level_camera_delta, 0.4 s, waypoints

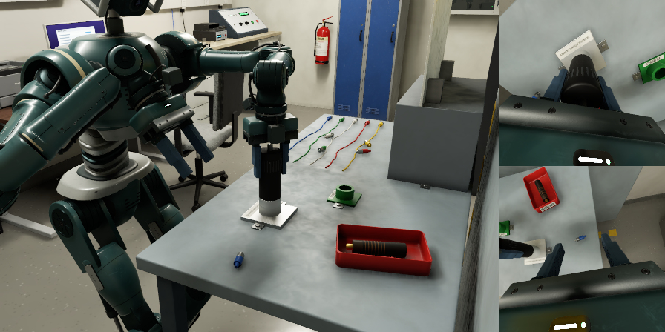R -98 286 714, 58 77 -27, -41 0 -91, 66. L 41 378 893, 0 100 0, 95 0 31, 50. Base. Camera 494, 0 38 92, 100 1 0

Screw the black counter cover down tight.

R500500500 L500500500500513500487 B500500500
